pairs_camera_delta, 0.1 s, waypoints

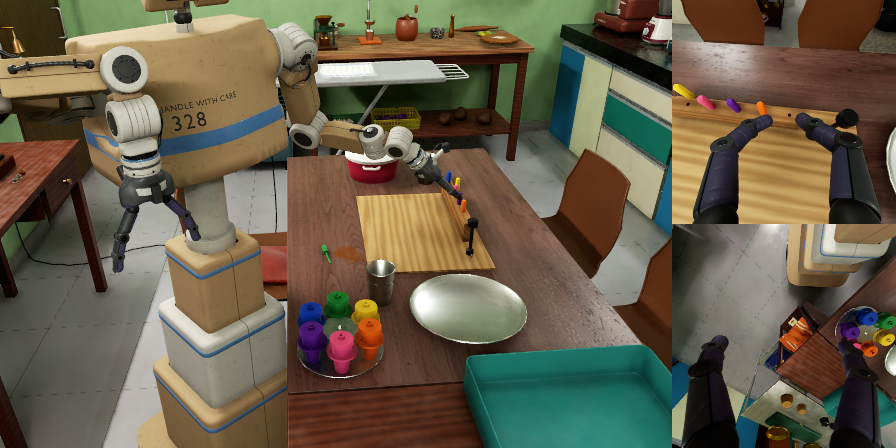R -311 43 1028, 2 88 48, 74 -34 59, 126, tips 0 -74 146, 0 74 147. L 339 -90 1677, 73 54 42, 18 44 -88, 26, tips 0 22 146, 0 -21 146. Base. Camera 882, -2 -88 -48

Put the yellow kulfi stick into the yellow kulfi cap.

R: position x=+0 y=+0 z=+0 | L: position x=+30 y=-48 z=+88 rotation rx=+0.2 ry=-15.3 rz=-6.7 grip=+1 thumb thumb_x=+0 thumb_y=+0 thumb_z=+0 index index_x=+0 index_y=+0 index_z=+0 | base forward=+1 left=+0 turn_left=+0.0
